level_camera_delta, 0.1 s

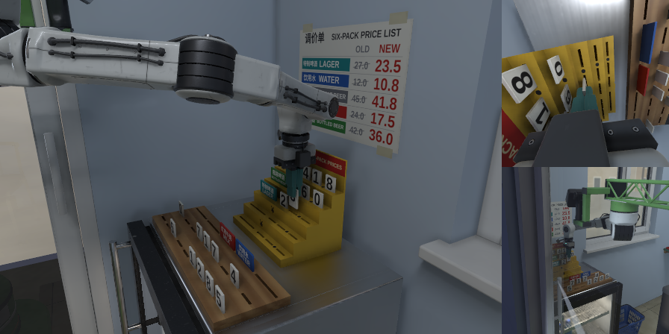R 107 340 865, 0 100 0, -89 0 -45, 4. Base. Camera 492, 0 30 95, 100 1 0

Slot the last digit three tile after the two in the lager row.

R499504500501500501496 B500500500
